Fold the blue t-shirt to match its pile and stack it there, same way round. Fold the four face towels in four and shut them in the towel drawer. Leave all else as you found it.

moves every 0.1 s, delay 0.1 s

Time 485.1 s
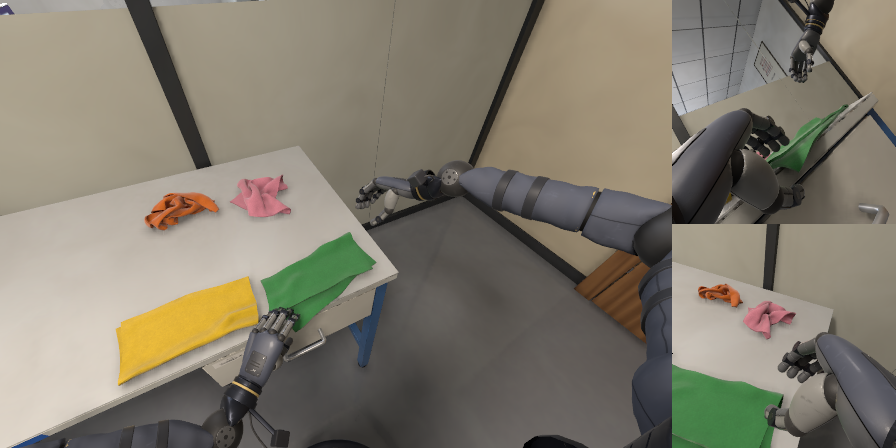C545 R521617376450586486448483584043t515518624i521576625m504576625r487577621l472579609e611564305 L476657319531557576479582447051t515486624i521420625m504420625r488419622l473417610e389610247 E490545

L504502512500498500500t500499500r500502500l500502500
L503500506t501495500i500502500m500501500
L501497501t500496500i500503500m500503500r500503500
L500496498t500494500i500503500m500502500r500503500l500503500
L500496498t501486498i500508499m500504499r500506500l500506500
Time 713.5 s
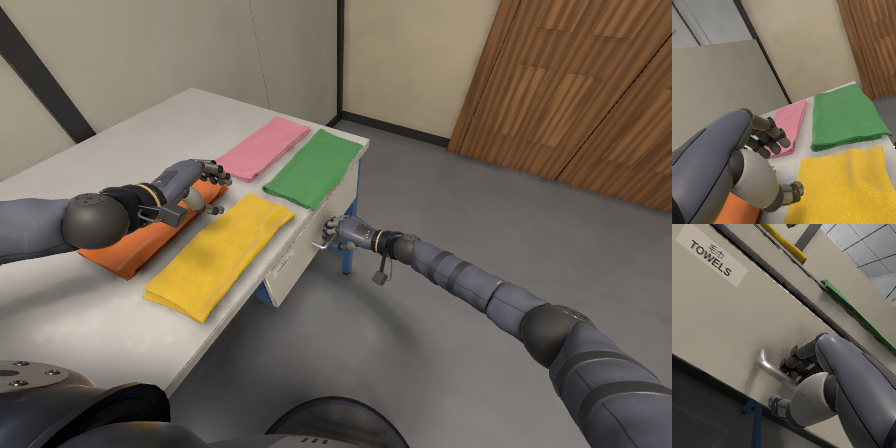C550 R498655364444577531433436537020t515530624i521564625m504565625r488564621l473566610e584605282 L443597350530586542490547412044t515483624i521424625m504423625r487423621l472421609e368537262 E512550

R498497501t500504500i500496500m500495500r500496500
R498498501t500504499i500499499m500499499r500496500l500496500
R498499501t501513496i500495498m500497499r500496500l500497500
R499498501t500503500i500496500m500495500r500496500l500494500
R499498500i500499501m500496500r500496500l500494500
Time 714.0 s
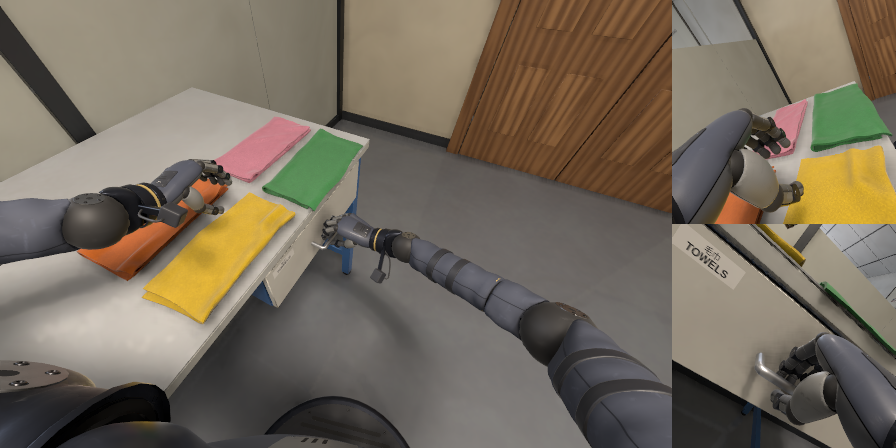C550 R497654365444577531433436537005t516539622i521559624m504560625r488558621l472560610e584604283 L443597350530586542490547412044t515483624i521424625m504423625r487423621l472421609e368537262 E512550

R499498500t499493502i500499502m500496501r500496500l500494499
R499499500i500497501m500496501r500495500l500500499
Ri500495500m500495500
Ri500493499m500495499
Rt501514496i500493497m500497498l501500500
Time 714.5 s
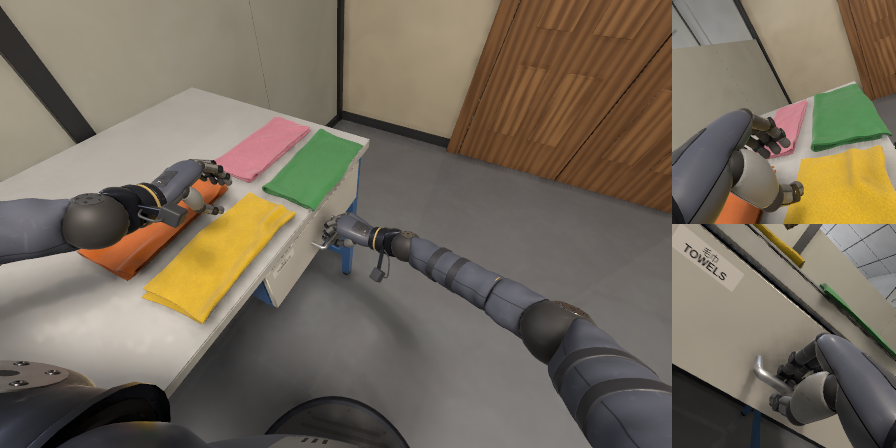C550 R497653365444577531433436537006t515532624i521554626m504553625r488552622l472557609e584604284 L443597350530586542490547412044t515483624i521424625m504423625r487423621l472421609e368537262 E512550

Rt503527490i499488494m500495497
Rt504532486i499486493m500494496r500496500
Rt504527487r501494497l500499500
Rt503525488i497486493r501493497l500498499
Rl500497499
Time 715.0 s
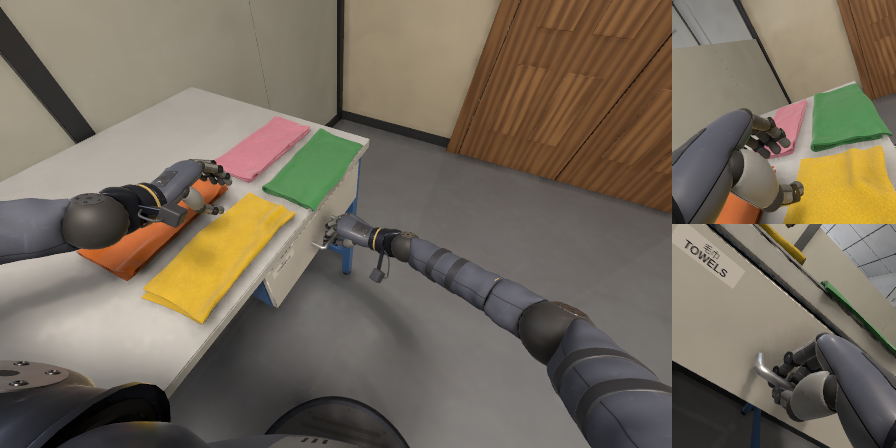C550 R497654365444577531433436537000t516541622i526549624m504548622r488550621l473558609e584604283 L443597350530586542490547412044t515483624i521424625m504423625r487423621l472421609e368537262 E512550

R502497498m501497499r501496498
R504497498
R508498496l502497499
R511498495m500496498
R513498493t505524489
